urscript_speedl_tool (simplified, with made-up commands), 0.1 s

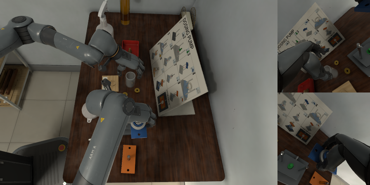R 31 637 214, 1 100 -1, 100 -1 9, 53, tips 16 12 124, 27 81 124, 6 81 124, -16 82 121. L -5 685 438, -1 100 3, -100 -1 0, 68, tips 17 -4 124, 27 -89 124, 6 -89 125, -16 -89 121. Camera 844, 5 89 45, 100 -5 0

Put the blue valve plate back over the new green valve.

right: speedl(in_tool([0.050, -0.116, 0.030, 0.00, 0.00, 0.00]), a=5)
right: rq_move(155)
right: set_thumb([0.000, 0.000, 0.000])
right: set_index([0.000, 0.000, 0.000])
right: set_middle([0.000, 0.000, 0.000])
right: set_ring([0.000, 0.000, 0.000])
left: speedl(in_tool([-0.102, -0.005, 0.078, 0.01, 0.05, 0.04]), a=5)
left: rq_move(74)
left: set_thumb([0.000, 0.000, 0.000])
left: set_index([0.000, 0.000, 0.000])
left: set_middle([0.000, 0.000, 0.000])
left: set_ring([0.000, 0.000, 0.000])
